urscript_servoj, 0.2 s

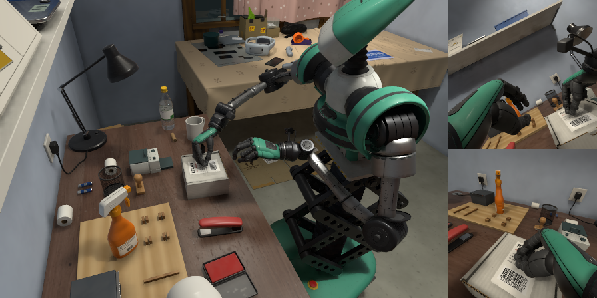R joints 42 56 -51 112 53 -36 48, 521 -95 94, 2 55 -84, 98 17 14, 0, tips 15 42 124, 24 50 125, 7 51 125, -10 41 60, -22 41 55. L joints 5 27 -55 138 -61 -61 70, 413 11 187, 76 -17 -62, -64 -4 -77, 13, tips 15 -32 124, 24 -60 125, 6 -61 125, -10 -40 66, -21 -39 60. Torso joints 212. Base. Camera 595 825 821, -13 -80 -58, -99 16 0
servoj([0.7355, 0.9701, -0.8921, 1.9575, 0.9278, -0.6250, 0.8357]) # right
rq_move(255) # right
set_thumb([0.015, 0.042, 0.124]) # right
set_index([0.024, 0.050, 0.125]) # right
set_middle([0.007, 0.051, 0.125]) # right
set_ring([-0.010, 0.041, 0.060]) # right
set_little([-0.022, 0.041, 0.055]) # right
servoj([0.0874, 0.4702, -0.9584, 2.4123, -1.0711, -1.0590, 1.2293]) # left
rq_move(220) # left
set_thumb([0.015, -0.032, 0.124]) # left
set_index([0.024, -0.060, 0.125]) # left
set_middle([0.006, -0.061, 0.125]) # left
set_ring([-0.010, -0.040, 0.066]) # left
set_little([-0.021, -0.039, 0.060]) # left
set_torso([0.212])
set_base([0.000, 0.000, 0.0000])

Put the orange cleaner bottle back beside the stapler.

servoj([0.6843, 1.0171, -0.8787, 2.0265, 0.8886, -0.6164, 0.8841]) # right
set_thumb([0.015, 0.044, 0.123]) # right
set_index([0.024, 0.049, 0.125]) # right
set_middle([0.007, 0.048, 0.124]) # right
set_little([-0.021, 0.040, 0.054]) # right
servoj([0.0878, 0.4695, -0.9588, 2.4124, -1.0711, -1.0597, 1.2282]) # left
rq_move(219) # left
